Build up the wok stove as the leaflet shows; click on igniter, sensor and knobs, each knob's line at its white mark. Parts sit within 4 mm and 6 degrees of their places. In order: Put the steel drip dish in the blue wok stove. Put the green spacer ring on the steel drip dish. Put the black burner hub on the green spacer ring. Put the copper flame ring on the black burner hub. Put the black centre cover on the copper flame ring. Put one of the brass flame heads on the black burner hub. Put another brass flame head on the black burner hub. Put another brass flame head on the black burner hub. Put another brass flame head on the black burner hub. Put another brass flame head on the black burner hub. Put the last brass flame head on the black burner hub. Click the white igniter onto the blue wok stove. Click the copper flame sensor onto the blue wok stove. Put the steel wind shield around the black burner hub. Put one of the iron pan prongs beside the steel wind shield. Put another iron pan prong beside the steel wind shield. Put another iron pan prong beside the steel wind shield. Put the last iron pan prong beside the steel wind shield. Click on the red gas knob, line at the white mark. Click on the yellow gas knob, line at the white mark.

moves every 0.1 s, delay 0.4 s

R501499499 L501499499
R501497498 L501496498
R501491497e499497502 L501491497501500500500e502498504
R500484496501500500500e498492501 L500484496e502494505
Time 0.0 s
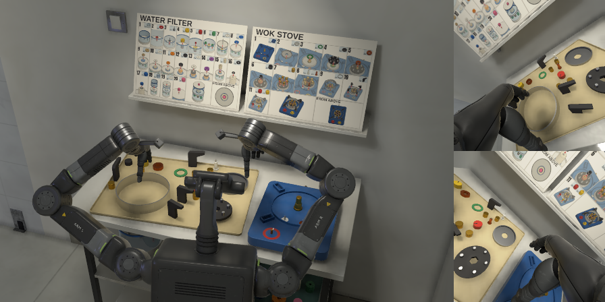C534 R520767625500600500513500599096t515488623i521606624m504606625r487607622l472604602e584746570 L429772626500600500487500401096t515512623i521394624m504394625r487393622l472396602e365765573

R500478496e498486499 L500479496e502488503
R500476496501500500500e497482497 L500476497e503482501
R501472498e496478495 L501471498501500500500e505479501
R501470499e495477495 L502470498e506478502
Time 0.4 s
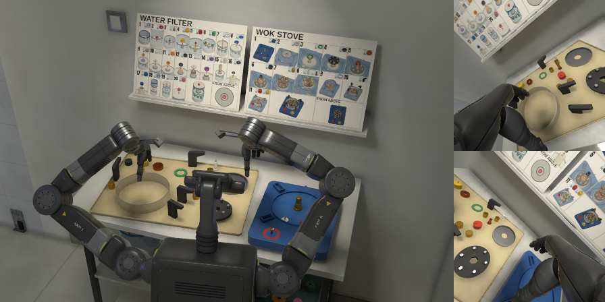C534 R520764625500600500514500599096t515488623i521606624m504606625r487607622l472604602e584746570 L429770625500600500487500401096t515512623i521394624m504394625r487393622l472396602e366765574

R501473499e496477495 L501472499e505478500
R501475499e497477494 L501474500e503477498
R501476499e497477494 L501476499e503477497
R501476499e497477494 L501476499e503478497
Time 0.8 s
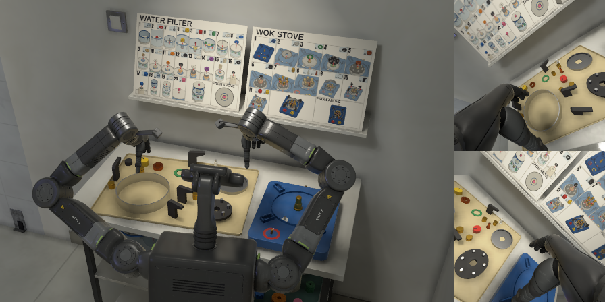C534 R520754624500600501513499599096t515488623i521606624m504606625r487607622l472604602e583739568 L429759624500600501487501401096t515512623i521394624m504394625r487393622l472396602e367759574

R501476499e497477494 L501476499e503478497
R501476500e497477494 L501476500e503478497
R501477500e497477495 L501476500e503478498
R501476500e497477495 L501475499e503478498
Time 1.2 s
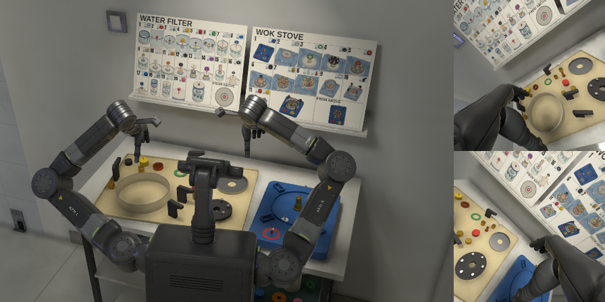C534 R520744624500600501513499599096t515488623i521606624m504606625r487607622l472604602e581729566 L429749624500600501487501401096t515512623i521394624m504394625r487393622l472396602e368749574

R501475499e497476495 L501474499e504477498
R501475499e497476495 L501476499e504478498
R501476500e497477495 L501476500e504478499
R501477500e497478496 L501476500499500500500e504479500
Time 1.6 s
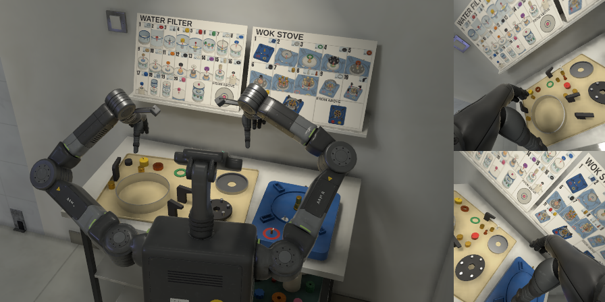C534 R520735624500600501513499599096t515488623i521606624m504606625r487607622l472604602e580720563 L429740625501600501487501401096t515512623i521394624m504394625r487393622l472396602e369741573

R501478500e497478496 L501476500e504479500
R501477500500500500500e497478496 L501477500e504481500
R502479500e497480497 L501479500e504483501
R501480499e497481498 L502480499e505485502
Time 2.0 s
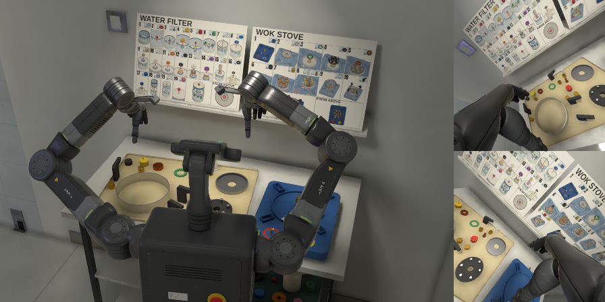C534 R520726624500600501513499599096t515488623i521606624m504606625r487607622l472604602e579710561 L429732625500600501487501401096t515512623i521394624m504394625r487393622l472396602e370732572

R501482500e498483499 L501482500e504487502
R501485500e500484499 L501486500e503488501
R501491500e500489500 L501491500e503494502
R501497499499500500500 Le503500503
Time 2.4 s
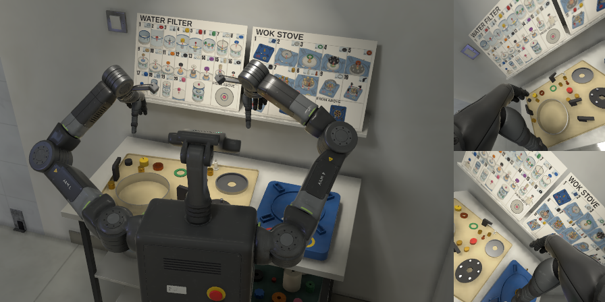C534 R520717625500600500514499599096t515488623i521606624m504606625r487607622l472604602e577701560 L429722625501600500487500401096t515512623i521394624m504394625r487393622l472396602e372724572

hold
hold
L501496498500500500500
hold
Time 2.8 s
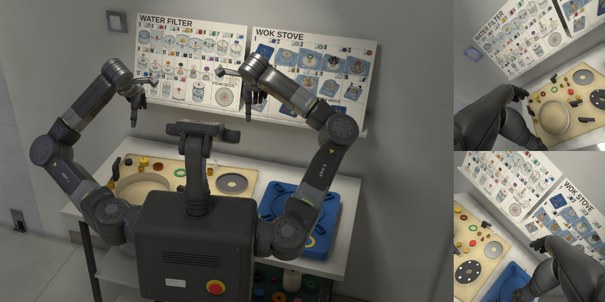C534 R520712625500600501513499599096t515488623i521606624m504606625r487607622l472604602e577695559 L429718626501600500487500401096t515512623i521394624m504394625r487393622l472396602e373720572

hold
B500500496
B501500488
L501499499 B502501477
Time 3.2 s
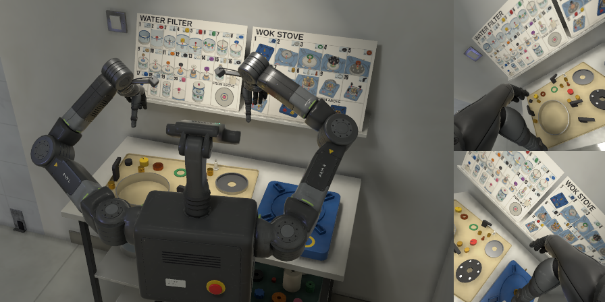C534 R520712625500600499513501599096t515488623i521606624m504606625r487607622l472604602e577695560 L429718626501600500487500401096t515512623i521394624m504394625r487393622l472396602e374720573

B503501465
B504501455
B504501444
B505501436
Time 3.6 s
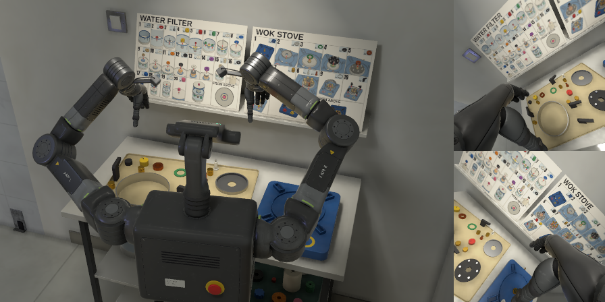C534 R523712625500600500516500599096t515488623i521606624m504606625r487607622l472604602e578695559 L432717627501600500484500401096t515512623i521394624m504394625r487393622l472396602e375720574

B505501430
B506502424
B506502422
B507502417
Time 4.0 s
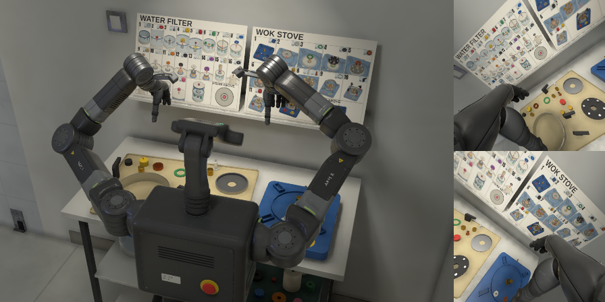C534 R539712620500600499529501596096t515488623i521606624m504606625r487607622l472604602e584695548 L450718635501600500471500404096t515512623i521394624m504394625r487393622l472396602e385720589

B507502419
B507502418
R501499498 B506501421
B506501427
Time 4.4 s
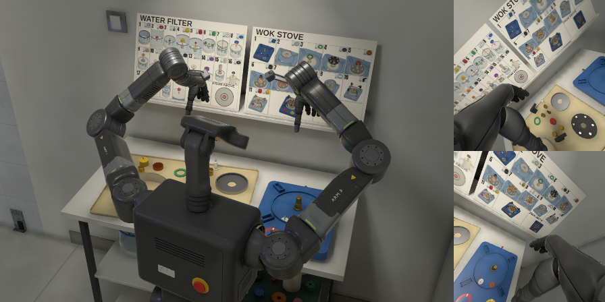C534 R564712607500600500549500587096t515488623i521606624m504606625r487607622l472604602e592695527 L480718641500600500451500413096t515512623i521394624m504394625r487393622l472396602e406720610

B505501432
B505502439
B504501448
B503501458
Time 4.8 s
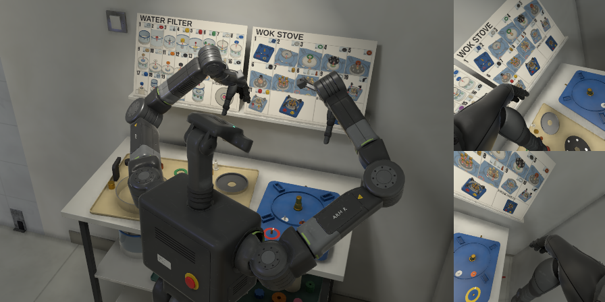C534 R586712588500600499568501573096t515488623i521606624m504606625r487607622l472604602e595695504 L512718641500600499432500427096t515512623i521394624m504394625r487393622l472396602e433720628

B502501470
B502501480
hold
hold
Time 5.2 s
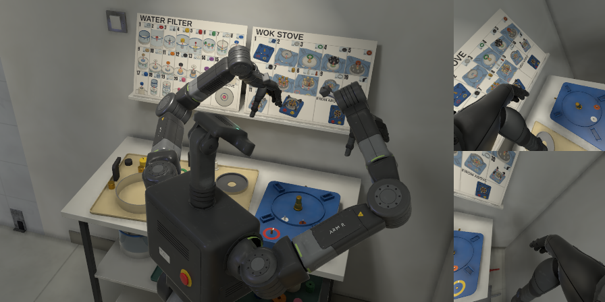C534 R599712571500600500579500561096t515488623i521606624m504606625r487607622l472604602e593695486 L535718636500600500421500439096t515512623i521394624m504394625r487393622l472396602e457720637

hold
hold
hold
hold
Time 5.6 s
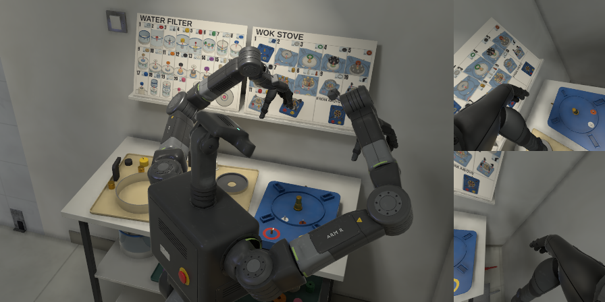C534 R603712566500600500582500557096t515488623i521606624m504606625r487607622l472604602e592695480 L542718634500600500418500443096t515512623i521394624m504394625r487393622l472396602e465720639

Lt500501500i500498500
Lt500507497i500492496m500495498r500498499
Lt498514492i500486492m500487492r500491495l500495497
Lt500519488i500481487m500484489r500488492l499491494
Lt500517488i500481486m500485489r500480486l498484486
Lt500511491i500489490m500491493r500486489l498484485
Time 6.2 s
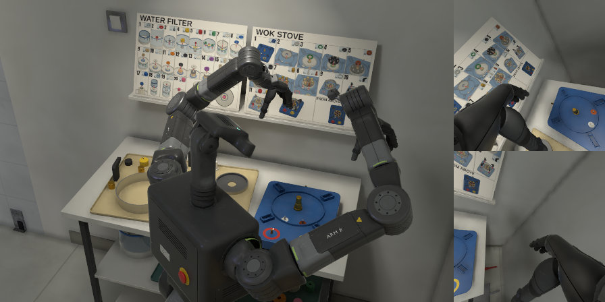C534 R603712566500600500582500557096t515488623i521606624m504606625r487607622l472604602e592695480 L542718634500600500418500443096t515512623i521394624m504394625r487393622l472396602e465720639

Lt500505495i500494494m500492494r500491492
Lt501502497i500498497m500495496r500496496
Ll499497497
R500505496501498501500 L496504498500499500500t500498501i500503502m500502501r500502502l500501501e492501501
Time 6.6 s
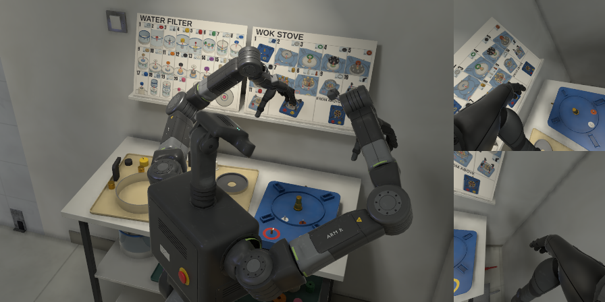C534 R602712566500600500582500557096t515488623i521606624m504606625r487607622l472604602e592695480 L542718634500600500418500443096t515531612i521376613m504378615r487380613l471387596e465720639

R500517493503495503500 L491515498500498500500t500495503i500505503m500504502e481501501
R501530489505492506500 L485527498500497500500t500499500i500499500m500501500r500502502
R501541486506490508500 L480536499500496500500t500497502i500501500m500501500
R501544485507488510500 L479539501500495500500t500500501i500499500m500500501
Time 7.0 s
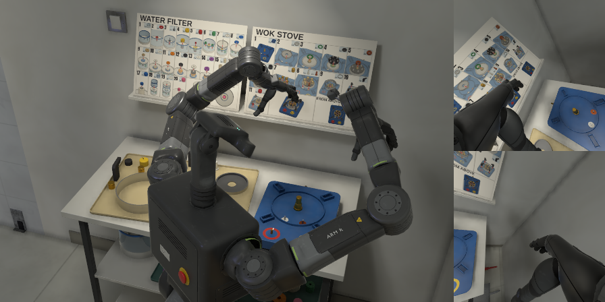C534 R602712566500600500582500557096t515488623i521606624m504606625r487607622l472604602e592695480 L542718634500600500418500443096t515537606i521371607m504370609r487370605l470376585e465720639

R501551484507487511500 L477546504500495500500t500500501i500501501m500500501
R502554484507486511500 L477550507500496500500t500496502i500503502m500502501
R502556484507486512500e505542465 L477551509500496500500t500500499i500500501m500500501
R502556484506487512500 L478550512500496500500t500501499m500500501
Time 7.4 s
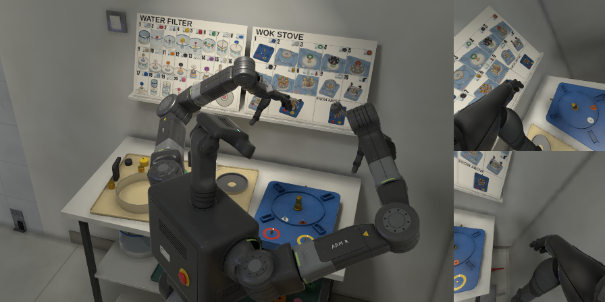C534 R603723564493600505576502565096t515488623i521606624m504606625r487607622l472604602e597705472 L536727634500600500420500440096t515534608i521372609m504372610r487372607l470379588e456724640

R502555485505487512500 L479549514500497500500i500499499m500499500
R501555485504487512500 L480551517500498501500
R502551487504488511500 L481550519500498500500
R502546489503490510500 L483550521500498500500
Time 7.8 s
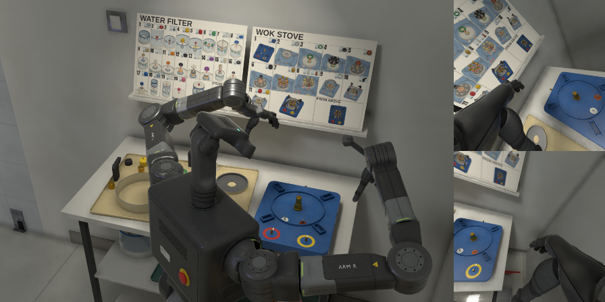C534 R603745558476597511562506578096t515488623i521606624m504606625r487607622l472604602e602722458 L527747637500600500424500435096t515531610i521374610m504373611r487372607l470379588e439732638

R501541490502491508500 L484549523
R500529492501494506500 L485548525500498500500
R501514496501497503500 L485548527
R500502499 L487547527
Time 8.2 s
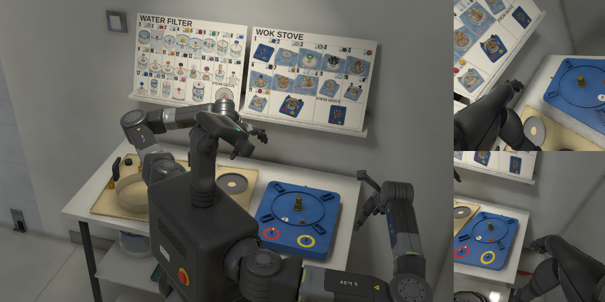C534 R603766553459591511546510588096t515488623i521606624m504606625r487607622l472604602e601737449 L520767643500600500426500432096t515533609i521374610m504372611r487372607l470379588e424735633

L488546528
L489544528
L490541528
L492536526501499499500
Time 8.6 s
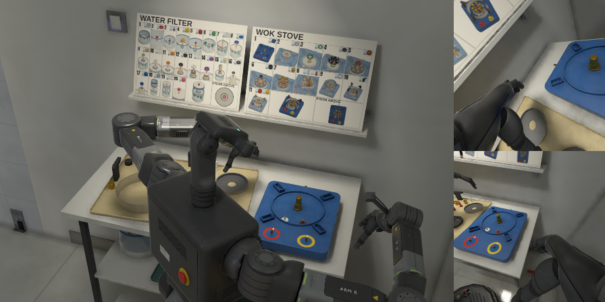C534 R602778550451587509537512592096t515488623i521606624m504606625r487607622l472604602e600744447 L514785652500600499428499431096t515533609i521373609m504372611r487372607l470379588e417735630

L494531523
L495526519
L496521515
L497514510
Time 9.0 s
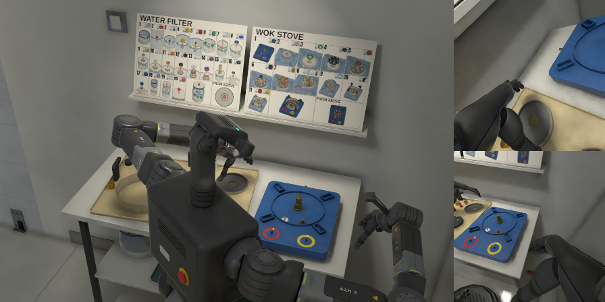C534 R602778550451586509537511592096t515488623i521606624m504606625r487607622l472604602e600744447 L509806665500600499428499431096t515533609i521373609m504372611r487372607l470378588e418737630

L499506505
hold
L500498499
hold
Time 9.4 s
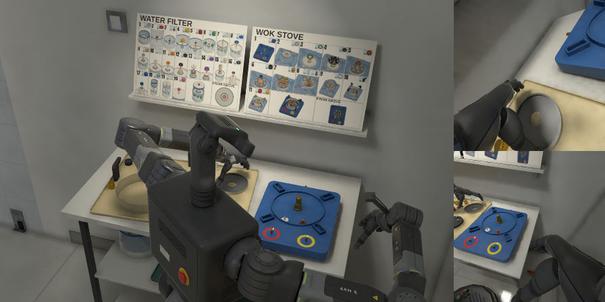C534 R602778550451586509537511592096t515488623i521606624m504606625r487607622l472604602e600744447 L507817674500600500428500430096t515533609i521373609m504372611r487372607l470378587e420740631

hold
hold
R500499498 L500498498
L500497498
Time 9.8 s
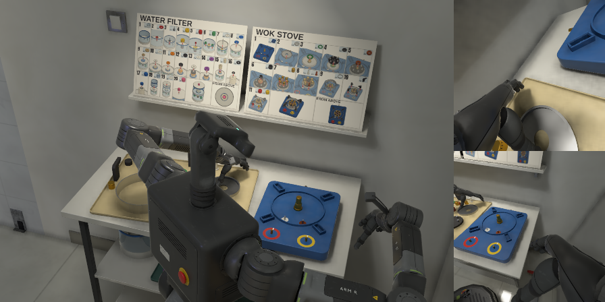C534 R602778550451586509537511592096t515488623i521606624m504606625r487607622l472604602e600744447 L507819675500600500429500430096t515533609i521373609m504372611r487372607l470378587e421741632

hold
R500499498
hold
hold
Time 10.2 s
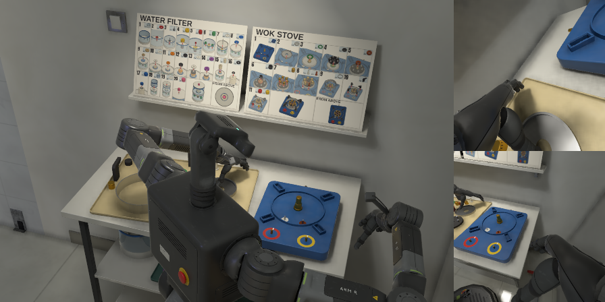C534 R602778550451586509537511592096t515488623i521606624m504606625r487607622l472604602e600744447 L507819675500600500429500430096t515533609i521373609m504372611r487372607l470378587e421741632

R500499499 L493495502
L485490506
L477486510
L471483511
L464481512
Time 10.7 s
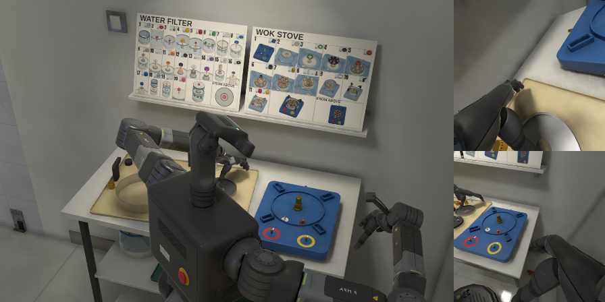C534 R602778549451586509537511592096t515488623i521606624m504606625r487607622l472604602e600744447 L507819675500600500429500430096t515533609i521373609m504372611r487372607l470378587e421741632

L457478513
L452478512
L449477510e474480479
L448478507
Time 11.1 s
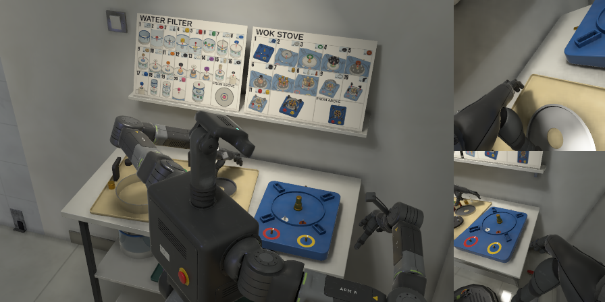C534 R602778550451586509537511592096t515488623i521606624m504606625r487607622l472604602e600744447 L499815678500600500429500430096t515533609i521373609m504372611r487372607l470378587e416736629

L446480505
L445484502
L445487500
L445490496
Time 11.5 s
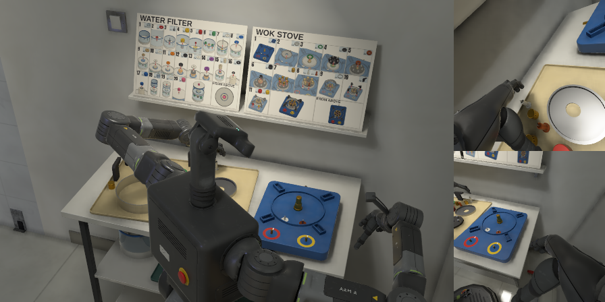C534 R602778550451586509537511592096t515488623i521606624m504606625r487607622l472604602e600744447 L480806683500600500429500430096t515533609i521373609m504372611r487372607l470378587e406728622

L444491494
L445493491
L445493490
L445494487
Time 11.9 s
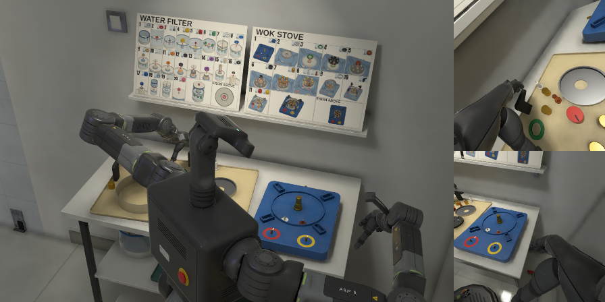C534 R602778549451586509537511592096t515488623i521606624m504606625r487607622l472604602e600744447 L459800685501600500429501430096t515533609i521373609m504372611r487372607l470378587e397721612

L447495485
L447495483
L448495482500500501500
L451496481
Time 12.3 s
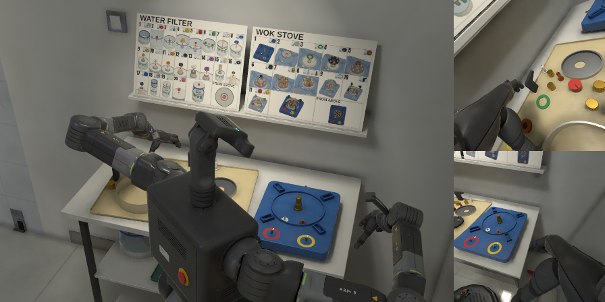C534 R602778549451586509537511592096t515488623i521606624m504606625r487607622l472604602e600744447 L436797682501600500429501430096t515533609i521373609m504372611r487372607l470378587e388721601

L457497482
L463498484
L468498485
L474498487
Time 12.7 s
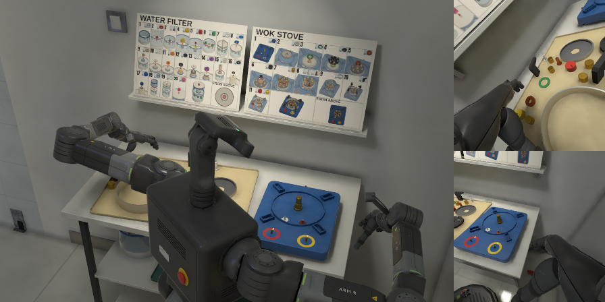C534 R602778549451587509537511592096t515488623i521606624m504606625r487607622l472604602e600744447 L414795676501600500429501430096t515533609i521373609m504372611r487372607l470378587e382724589

L480498490
L488499494
hold
hold
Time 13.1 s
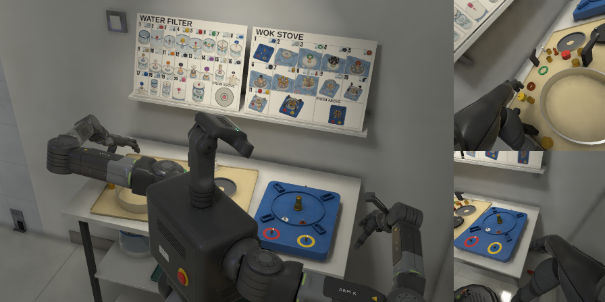C534 R602778549451587509537511592096t515488623i521606624m504606625r487607622l472604602e600744447 L398795669500600500428501430096t515533609i521373609m504372611r487372607l470378587e379727580

hold
hold
hold
L503499501
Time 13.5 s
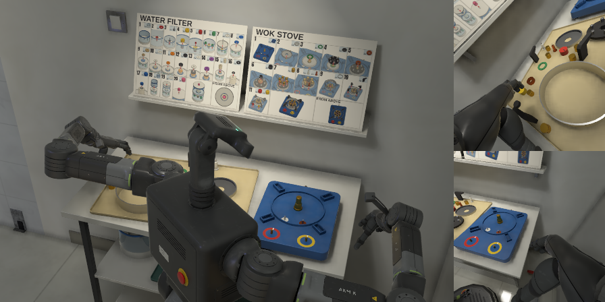C534 R602778549451587509537511592096t515488623i521606624m504606625r487607622l472604602e600744447 L392795666500600500429500430096t515533609i521373609m504372611r487372607l470378587e378728577

hold
hold
hold
hold
hold
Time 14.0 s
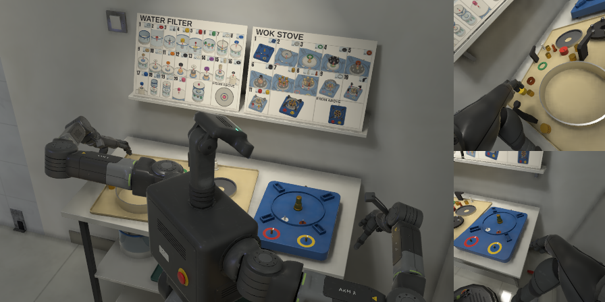C534 R602778549451587509537511592096t515488623i521606624m504606625r487607622l472604602e600744447 L392795667500600500429500430096t515533609i521373609m504372611r487372607l470378587e378728577

hold
hold
L501498501
hold
hold
L502499500
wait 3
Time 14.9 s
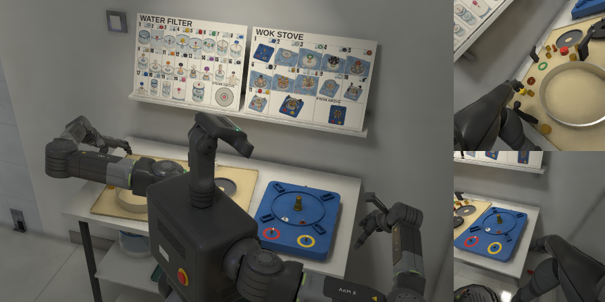C534 R602778549451587509537511592096t515488623i521606624m504606625r487607622l472604602e600744447 L392795667500600500429500430096t515533609i521373609m504372611r487372607l470378587e378728578

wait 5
L510499500500503500500
L520500500500507500500
L532501500500510500500
L538503500500512500500
L547504500500515500500
L553506499500517500500
L558507499500519500500
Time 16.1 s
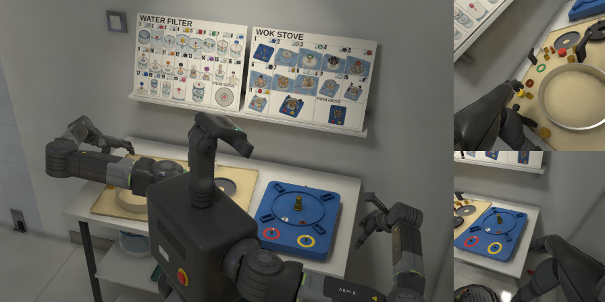C534 R602778549451587509537511592096t515488623i521606624m504606625r487607622l472604602e600744447 L396795667500600500426500433096t515533609i521373609m504372611r487372607l470378587e378729579

L559508499500519500500
L560509500500519500500
L560510499500519500500
L560511499500520500500
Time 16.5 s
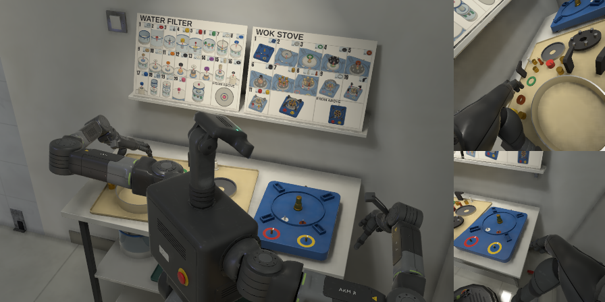C534 R602778549451587509537511592096t515488623i521606624m504606625r487607622l472604602e600744447 L413797667500600500414500449096t515533609i521373609m504372611r487372607l470378587e380730584

L559511499500519500500
L560513499500519500500
L559513500500519500500
L558514499500519500500
